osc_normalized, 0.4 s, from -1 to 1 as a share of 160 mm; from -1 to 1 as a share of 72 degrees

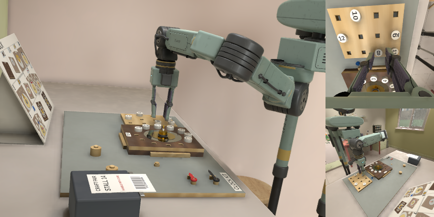R 586 -145 63, 0 0 -100, -100 5 0, 29. Base. Camera 890 1080 383, -24 -94 -24, -97 22 11

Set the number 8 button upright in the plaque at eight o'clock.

[0.011, -0.012, -0.029, 0.000, 0.000, 0.000, 0.52, 0.000, 0.000, 0.000]
